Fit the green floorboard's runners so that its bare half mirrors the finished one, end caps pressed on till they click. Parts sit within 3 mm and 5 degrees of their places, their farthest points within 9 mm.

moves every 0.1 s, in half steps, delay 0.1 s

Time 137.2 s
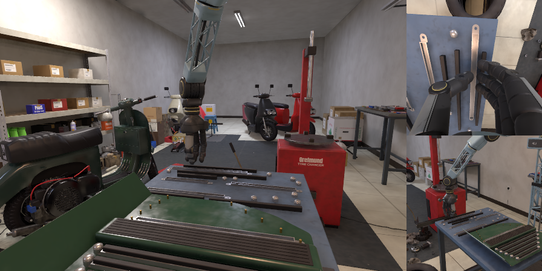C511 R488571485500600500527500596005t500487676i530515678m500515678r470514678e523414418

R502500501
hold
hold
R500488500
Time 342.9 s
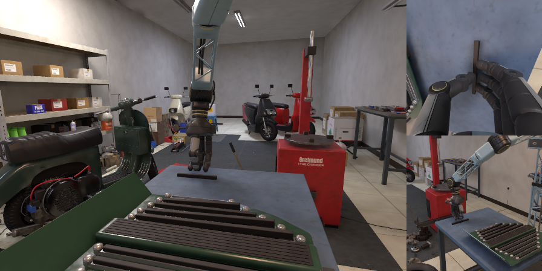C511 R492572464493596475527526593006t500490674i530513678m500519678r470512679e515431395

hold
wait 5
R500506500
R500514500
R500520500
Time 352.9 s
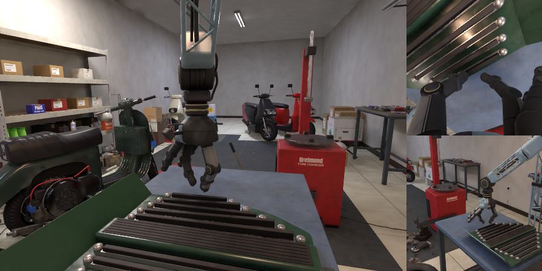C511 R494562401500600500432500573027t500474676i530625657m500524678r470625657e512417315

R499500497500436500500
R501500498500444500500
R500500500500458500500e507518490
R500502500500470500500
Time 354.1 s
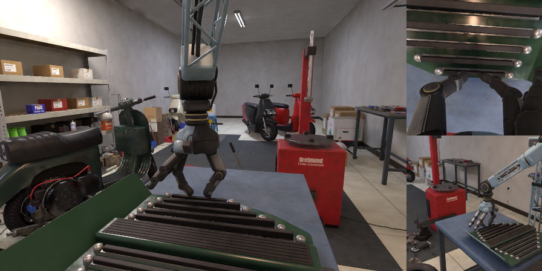C511 R494568400500600500404501527027t500474675i530625657m500524677r470625657e515428312

Rt500507499i500494505m500488497r500496503
Rt500514496i500493506m500478493r500493506
Rt500521493i500492506m500469487r500492507
R496514500t500516495i500496503m500480491r500495504
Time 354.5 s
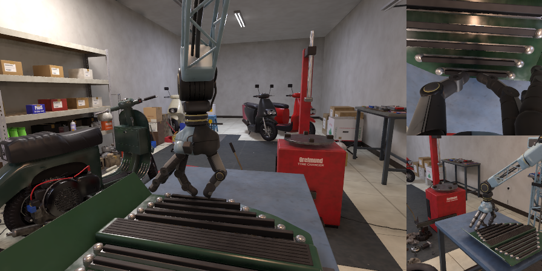C511 R495568400502600499404502527009t500478673i530619661m500510673r470620661e515428313

R493502501t500506499i500502499m500502500r500501500
R491490500t500493503i500507494m500521508r500506495
R497480496t500489504i500507494m500525509r500508493
R503476486e506486476
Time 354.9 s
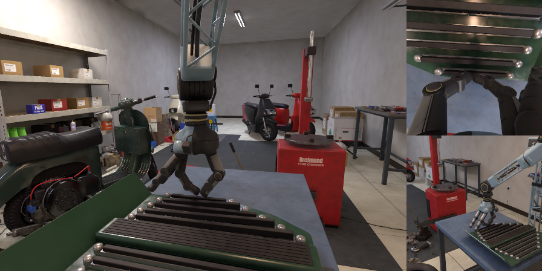C511 R494568400501600499404501527007t500481673i530621660m500511673r470621660e515427313

R507484470i500503497
R505496460i500503497r500503497
R505502462
R503512472i500503497
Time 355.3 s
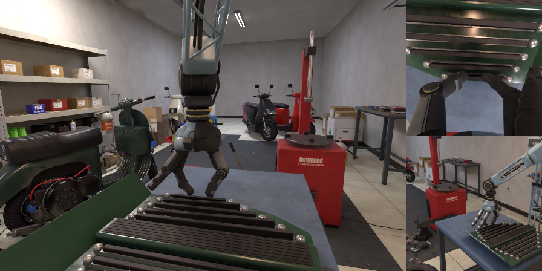C511 R495565394500600500404500527031t500472676i530619662m500526678r470622659e516424307

R503522486i500506495
R502528496
R501530498
R501528498e504526505
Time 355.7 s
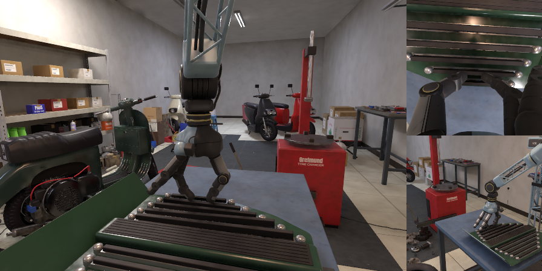C511 R495568392500600500404500527031t500472675i530623659m500526678r470622659e517425305

R499526497m500500501e504520500
Rt500501500m500497500r500502498e504520500
Rt500506499i500497503m500489498r500499501
Rt500512497i500493506m500481494r500495504
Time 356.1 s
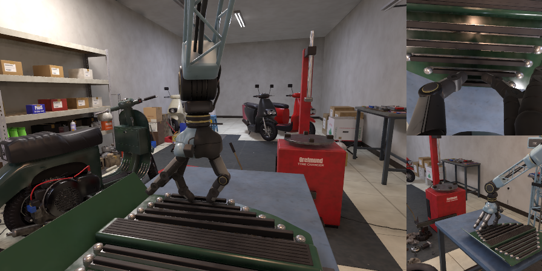C511 R495568392501600500404501527031t500472675i530624657m500526677r470622660e517426306

R501522498t500514496i500492507m500478493r500495504
R498510499t500509498i500496503m500489496r500498502
R493496501t500499501i500503498m500508503r500504496
R492484498t500492503i500505496m500520507r500507494
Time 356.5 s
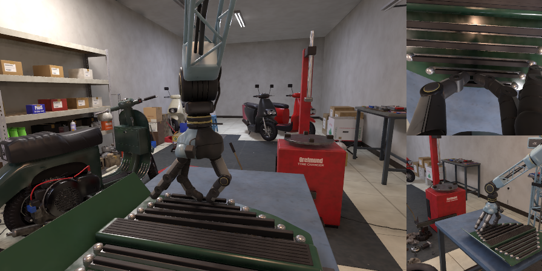C511 R496568391502600499404502527006t500479673i530617664m500508671r470618663e517426306

R498476495t500490503i500510492m500519506r500505496
R505480478i500505496
R507492465t500496501i500503497r500504496e513490466
R506502458e517498464
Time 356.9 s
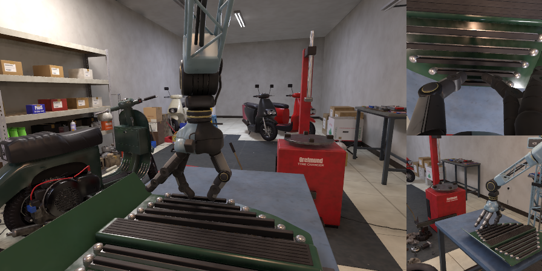C511 R496565389500600499404500527033t500471675i530624658m500527678r470623659e518423303

R505506464
R502516479
R502526492
R501528498
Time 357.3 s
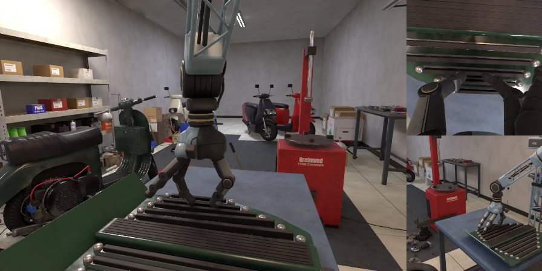C511 R497567383500600500404500527035t500470676i530624657m500528678r470624657e520423298

R501528498
R500526500
Rt500501500i500499501m500497500r500499501
Rt500506499i500495505m500489498r500495505
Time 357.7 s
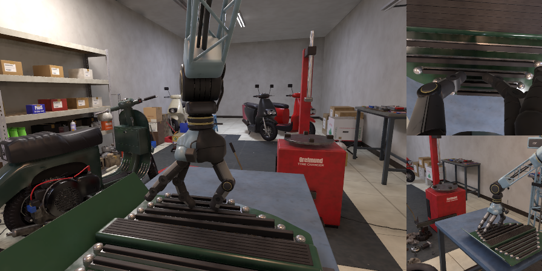C511 R497568383500600500404501527035t500470675i530624657m500528677r470624657e520424299

Rt500512497i500493506m500481494r500493506
Rt500518495i500493506m500472491r500493506
R498516499t500515496i500496503m500480493r500496503
R495502502t500505500i500501499m500501501r500502499
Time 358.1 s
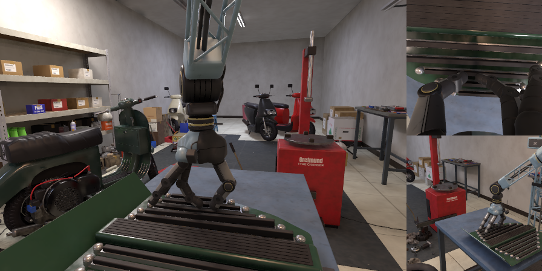C511 R498569382502600499404502527010t500475673i530618663m500508671r470618663e520424299

R493490501t500494503i500506495m500521507r500506495e504494488
R496478498t500488504i500508494m500526508r500507494e506490485
R503476486t500488503
R505484469
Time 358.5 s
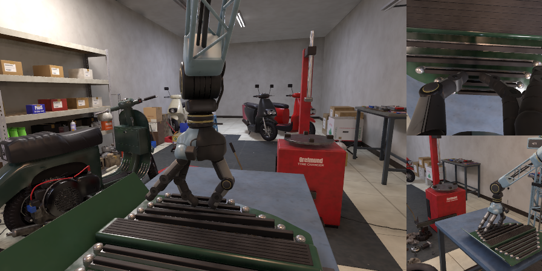C511 R497566382500600500404500527029t500472675i530624658m500525677r470623659e520423298

R507498461
R506504463
R505512473
R503522486
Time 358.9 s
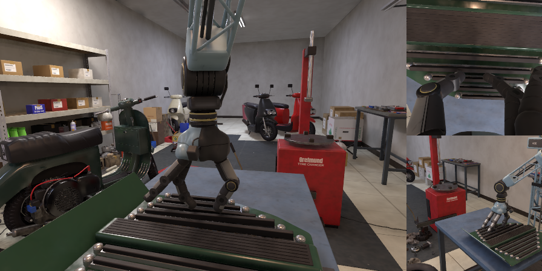C511 R498565375500600500404500527040t500467676i530624658m500530678r470624657e522420293

R502528496e504522500
R500528500e504524502
R501528498
Rt500505500i500499501m500492499r500497503
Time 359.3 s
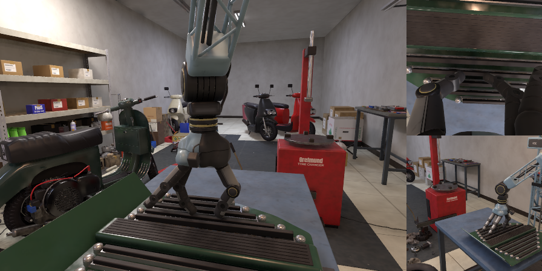C511 R498568374500600500404500527040t500467675i530624658m500530677r470624657e523422292

Rt500511498i500496504m500483496r500493506
Rt500518496i500492506m500474492
Rt500518495i500491507m500474491r500492506
R495518502t500497502i500505495m500513504r500505495
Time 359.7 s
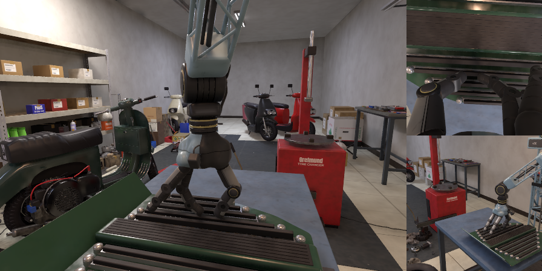C511 R499568374502600499404502527017t500472673i530618663m500513672r470618662e523422292

R493508501t500493503i500508493r500507494
R493496501t500492504
R499486497t500493504
R503480490m500508502
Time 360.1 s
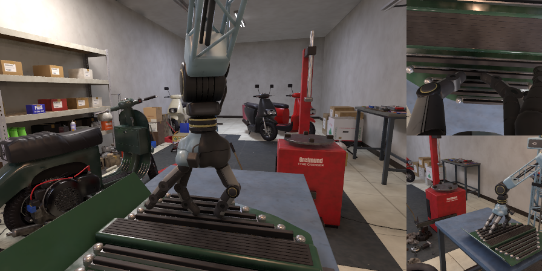C511 R498568374501600499404501527035t500468675i530624657m500527677r470624657e523421292

R505482478t500499501m500503501e514486474
R504492463t500502499m500501500
R505500460m500499500
R504506466t500503499
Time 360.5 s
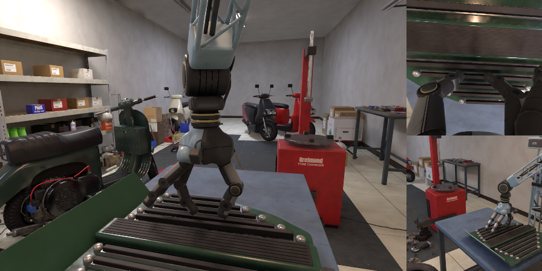C511 R499565368500600500404500527042t500466677i530624657m500531678r470625657e525419288

R503516481
R502524492
R504528497
R504528497e504524502
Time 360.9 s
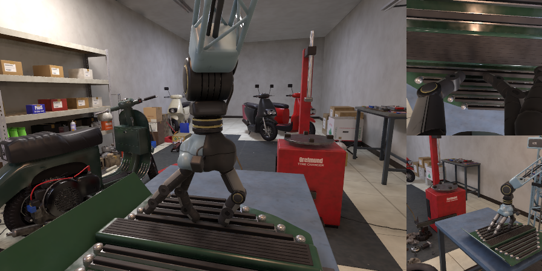C511 R500567365500600500404500527040t500468676i530624657m500530678r470625657e527419286

R502526496
hold
Rt500502500i500500501m500496500r500499501
Rt500506499i500496504m500489498r500494505
Rt500511497i500493506m500482495r500493506
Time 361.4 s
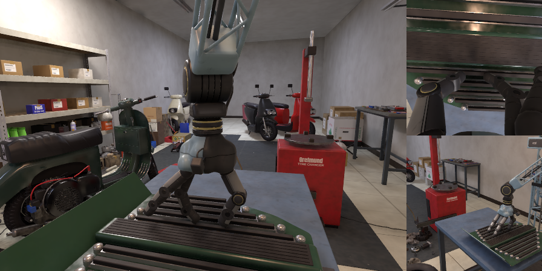C511 R500568365501600500404501527040t500468675i530624657m500531677r470625657e527420286

R501518498t500509498m500485496
R498504499t500497500i500499501m500502500r500501500
R496480503t500484502i500505496m500523504r500505496
R502454505t500481502i500506495m500528504r500506495e502466488
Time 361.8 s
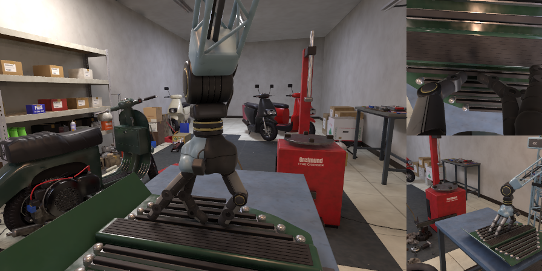C511 R501568365502600499404502527023t500472674i530619662m500518674r470619662e527420286

R518430514t500483501e504456484
R534420525e502452488
R547418536t500496500e499452493
R555420541m500501500
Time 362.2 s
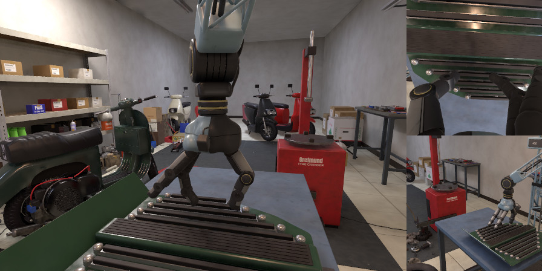C511 R504556367500600500404500527067t500454675i530624657m500544678r470624657e527412283

R557422542
R558426540
R551434536e495466504
R543444530
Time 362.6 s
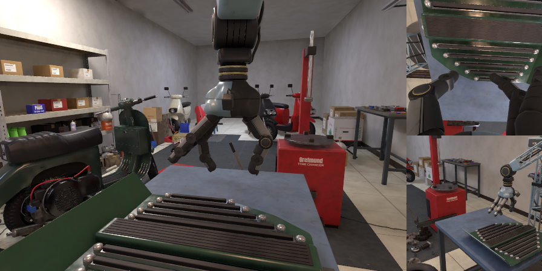C511 R515541375499600500404499527070t500453676i530624657m500545678r470625657e526402284

R532458521
R521472516
R512484511
hold
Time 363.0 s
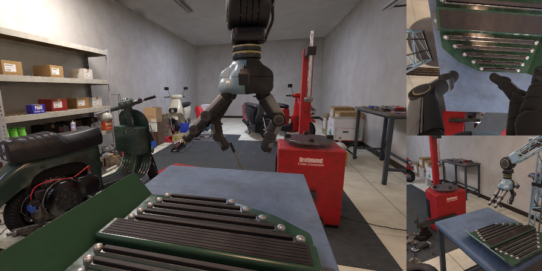C511 R522531380499600500404499527070t500453676i530624657m500545678r470625657e525397285

R502498501501500498500
hold
hold
hold
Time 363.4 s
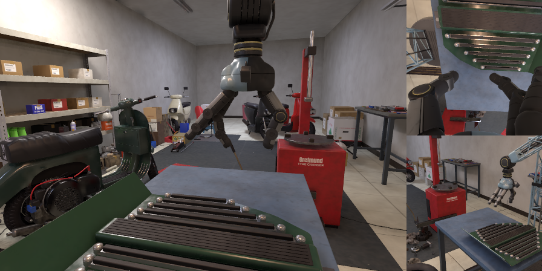C511 R522530381500600500404500527070t500453676i530624657m500545678r470625657e525397285

hold
hold
hold
hold
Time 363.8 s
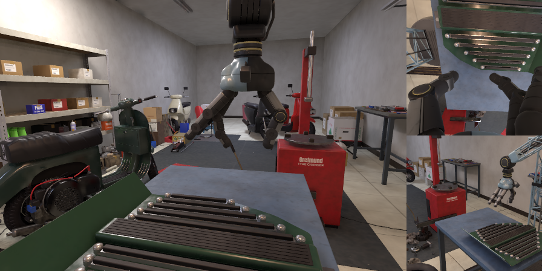C511 R522530381500600500404500527070t500453676i530624657m500545678r470625657e525397285

hold
hold
hold
hold
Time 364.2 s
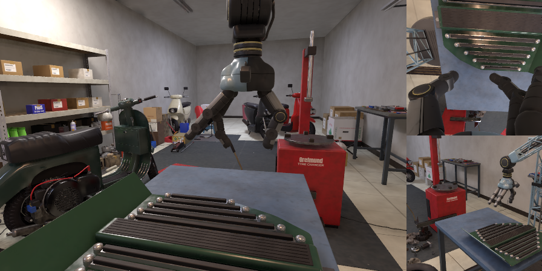C511 R522530381500600500404500527070t500453676i530624657m500545678r470625657e525397285

done
